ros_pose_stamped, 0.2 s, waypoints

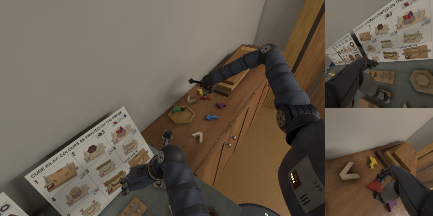R 336 -697 885, 1 0 -100, -22 -98 0, 27, tips 15 25 124, 24 66 126, 6 67 125, -9 40 58, -21 40 53. L 610 7 1055, 0 0 -100, -100 0 0, 96, tips 15 12 123, 21 -106 124, 4 -106 125, -13 -107 122, -28 -104 102. Camera 472 272 1651, 13 -74 -66, -99 -10 -8
right_pose: {position: {x: 0.3357, y: -0.6973, z: 0.8853}, orientation: {x: 0.994, y: -0.110, z: 0.003, w: 0.000}}
right_gripper: {position: 0.0270}
right_thumb: {thumb_x: 0.0147, thumb_y: 0.0250, thumb_z: 0.1241}
right_index: {index_x: 0.0243, index_y: 0.0665, index_z: 0.1257}
right_middle: {middle_x: 0.0065, middle_y: 0.0675, middle_z: 0.1252}
right_ring: {ring_x: -0.0094, ring_y: 0.0405, ring_z: 0.0580}
right_little: {little_x: -0.0211, little_y: 0.0395, little_z: 0.0526}
left_pose: {position: {x: 0.6101, y: 0.0071, z: 1.0554}, orientation: {x: -0.707, y: 0.707, z: 0.000, w: 0.000}}
left_gripper: {position: 0.0960}
left_thumb: {thumb_x: 0.0151, thumb_y: 0.0120, thumb_z: 0.1231}
left_index: {index_x: 0.0211, index_y: -0.1057, index_z: 0.1242}
left_middle: {middle_x: 0.0040, middle_y: -0.1062, middle_z: 0.1253}
left_ring: {ring_x: -0.0125, ring_y: -0.1069, ring_z: 0.1216}
left_little: {little_x: -0.0281, little_y: -0.1044, little_z: 0.1022}

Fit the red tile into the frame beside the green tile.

right_pose: {position: {x: 0.3735, y: -0.6746, z: 0.8859}, orientation: {x: 1.000, y: 0.008, z: 0.003, w: -0.001}}
right_gripper: {position: 0.0122}
right_thumb: {thumb_x: 0.0172, thumb_y: 0.0439, thumb_z: 0.1193}
right_index: {index_x: 0.0225, index_y: 0.0563, index_z: 0.1233}
right_middle: {middle_x: 0.0057, middle_y: 0.0592, middle_z: 0.1223}
right_ring: {ring_x: -0.0095, ring_y: 0.0410, ring_z: 0.0575}
right_little: {little_x: -0.0208, little_y: 0.0400, little_z: 0.0520}
left_pose: {position: {x: 0.6105, y: 0.0071, z: 1.0551}, orientation: {x: -0.707, y: 0.707, z: 0.000, w: 0.000}}
